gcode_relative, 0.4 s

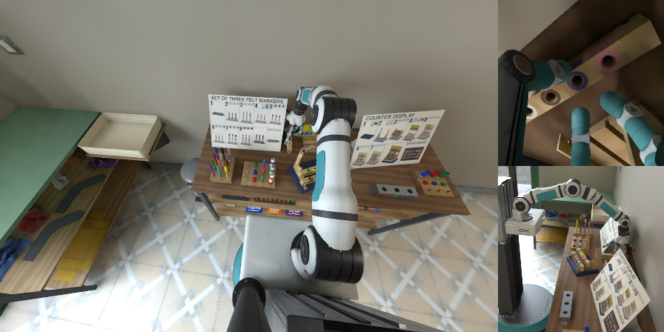R 748 11 64, -1 5 -100, -1 -100 -5, 37, tips 0 -26 147, 113 -37 129, 16 21 146, -16 21 147, -111 -36 130. Base. Camera 11 194 844, 51 5 -86, 10 -99 0

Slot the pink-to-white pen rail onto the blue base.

G91 G1 X-0.5 Y-0.2 Z-2.3 A-0.2 B-0.2 C0.2 S37.0
